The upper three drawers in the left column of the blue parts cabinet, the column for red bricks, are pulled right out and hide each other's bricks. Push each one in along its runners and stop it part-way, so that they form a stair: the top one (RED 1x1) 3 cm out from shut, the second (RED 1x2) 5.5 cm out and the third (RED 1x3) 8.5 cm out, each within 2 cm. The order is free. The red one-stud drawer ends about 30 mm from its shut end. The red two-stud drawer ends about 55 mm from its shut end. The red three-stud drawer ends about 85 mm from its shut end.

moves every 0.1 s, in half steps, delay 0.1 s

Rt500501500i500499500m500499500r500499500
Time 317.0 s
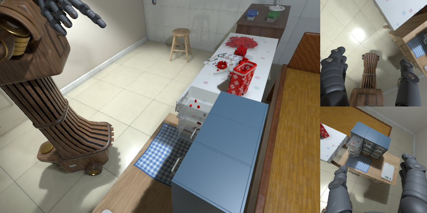C544 R451528356564569466485468407126t500425645i523574647m500574647r477574647e368537322 L484544495500600500523500403126t500576645i523426647m500426647r477426647e404512509

R507510503504502501500t500509500i500491500m500491500r500491500
R519528504512504506500t500512500i500488500m500488500r500488500
R534552507520508508500t500511499i500489499m500489499r500489499e546544506 L500500500
R545570510527510510500t500508499i500490499m500490499r500490499e566570510
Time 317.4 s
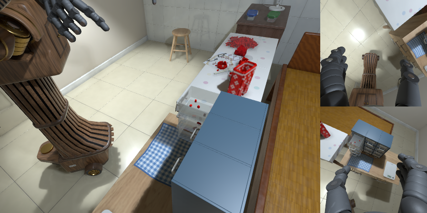C544 R454533357562572469484473405111t500434646i523563647m500563647r477563647e369537322 L484544495500600500523500403126t500576645i523426647m500426647r477426647e404512509

R554582514529512510500t500507500i500489500m500489500r500489500e536540506
R555584516528514508500t500506500i500488500m500488500r500488500e487482499
R550578522528514504500t500506500i500488500m500488500r500488500e465434498
R547572524527514502500t500507499i500488500m500488500r500488500e470412505
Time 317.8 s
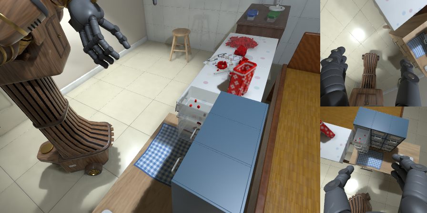C544 R466552360554582480475493403090t500442645i523550647m500550647r477550647e376544323 L485545494500600500523500403126t500576645i523426647m500426647r477426647e404512509

R549568526525514501500t500508499i500495500m500495500r500495500
R555568526522514499500t500509500i500495500m500495500r500495500
R560570528522514499500t500510500i500496500m500496500r500496500
R560570530522514497500t500511500i500496500m500496500r500496500
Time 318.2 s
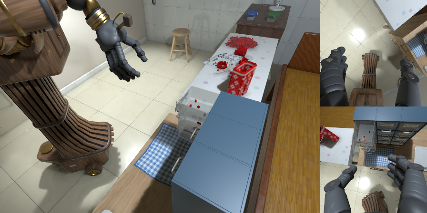C544 R477568366551585489464510407073t500451645i523541647m500541647r477541647e373523327 L484544495500600500523500403126t500576645i523426647m500426647r477426647e404512509

R558568532521516495500t500505500i500496500m500496500r500496500
R559566536521518495500t500501500i500499500m500499500r500499500
R564566539521518495500t500504500i500498500m500498500r500498500
R567568540520518496500t500515498i500493499m500493499r500493499
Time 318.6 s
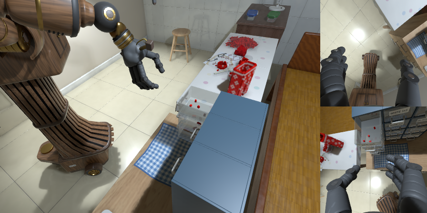C544 R490583373552585496453525415063t500457645i523538647m500538647r477538647e385505340 L484544495500600500523500403126t500576645i523426647m500426647r477426647e404512509

R565566541520518496500t500503500i500501500m500501500r500501500
R558556538517516494500i500502500m500502500r500502500
R548544532513512495500
R532528524509508496500
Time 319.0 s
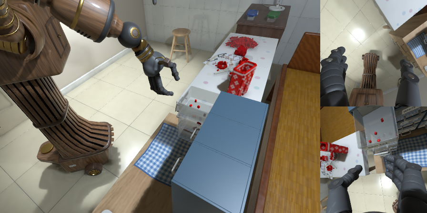C544 R504597381554584500443536426057t500462645i523537646m500537646r477537646e403498359 L485545495500600500523500403126t500576645i523426647m500426647r477426647e404512509

R518516514505504497500
R508506506
hold
hold
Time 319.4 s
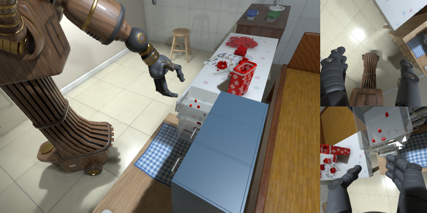C544 R508601384555583501441540429059t500461645i523537646m500537646r477537646e410499366 L484544495500600500523500403126t500576645i523426647m500426647r477426647e404512509

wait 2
R500498502500502500500
R498498500
R498498500
hold
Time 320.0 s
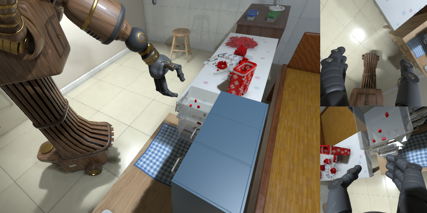C544 R508600384555583501441540430059t500461645i523537646m500537646r477537646e410499366 L484544495500600500523500403126t500576645i523426647m500426647r477426647e404512509

hold
R502498498
R512498491
R527498484
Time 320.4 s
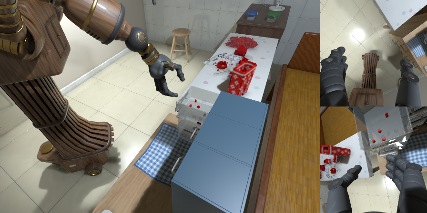C544 R508600383555583501441540430059t500461645i523537646m500537646r477537646e410499366 L484544495500600500523500403126t500576645i523426647m500426647r477426647e404512509

R542498476
R551498470
R558500464
R563498459
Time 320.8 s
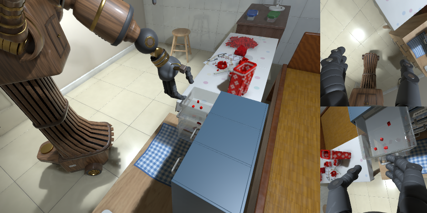C544 R517600378555584501441540430059t500461645i523538646m500537646r477537646e414502369 L484544495500600500523500403126t500576645i523426647m500426647r477426647e404512509

R559498462
R552500468
R536500478i500500501
R518500490
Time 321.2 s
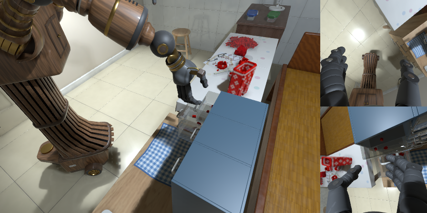C544 R529600370555584501440540430059t500461645i523538646m500537646r477537646e422509373 L484544495500600500523500403126t500576645i523426647m500426647r477426647e404512509

R487500507
R460500523
R439502536
R430504543
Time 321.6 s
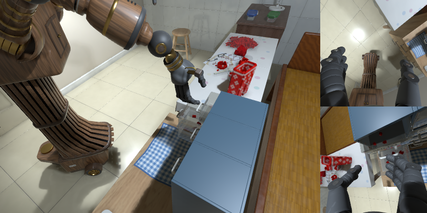C544 R525600373555583500441540430059t500461645i523538647m500537646r477537646e421508372 L485545495500600500523500403126t500576645i523426647m500426647r477426647e404512509

R432514542498500502500i500500499
R437524541
R450542532
R464560522
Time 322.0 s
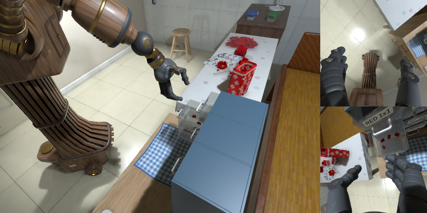C544 R511604382555584500441539429059t500461645i523538646m500537646r477537646e414502368 L484544495500600500523500403126t500576645i523426647m500426647r477426647e404512509

R484564510
R503558497500502500500
R521536485
R534514478
